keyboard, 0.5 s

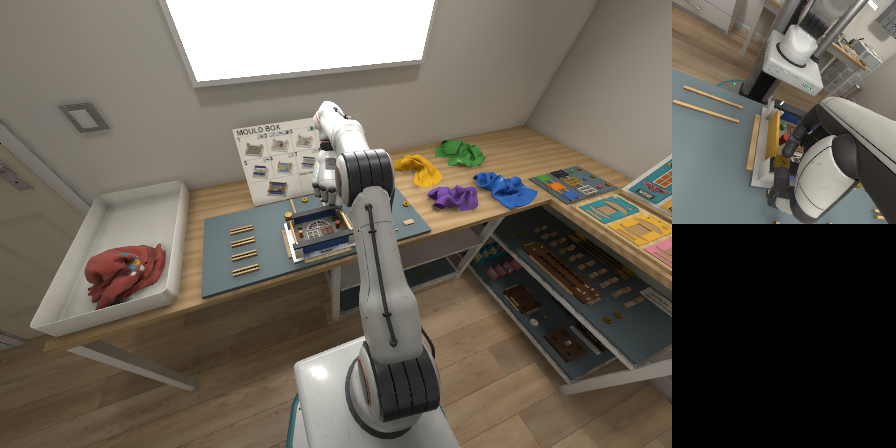R 4 585 636, 2 100 0, 1 0 -100, 8, tips 24 46 154, 25 85 156, 9 64 89, -14 61 79, -31 59 72. Base. Camera 669, 0 74 68, 100 0 0

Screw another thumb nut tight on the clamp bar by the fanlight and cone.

> s1 q11 z7 thumb 0 -8 1 index -1 9 1 middle 0 -1 2 little -1 -1 1
